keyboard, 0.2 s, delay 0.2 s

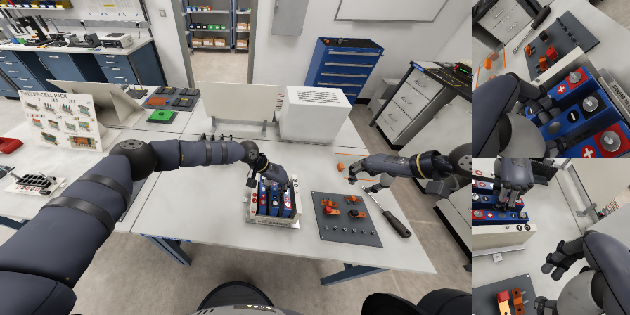R 381 433 282, 0 100 0, -62 0 79, 27, tips 15 26 124, 24 68 125, 6 68 125, -10 40 66, -21 39 60. L 150 571 345, 6 100 0, -99 6 12, 21, tips 15 -29 124, 24 -65 126, 6 -65 125, -10 -43 56, -22 -42 51. Base. Camera 676, 0 74 67, 100 0 0

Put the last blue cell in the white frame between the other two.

L> r2 z5 thumb -1 6 1 index 0 -5 1 middle 0 -4 1
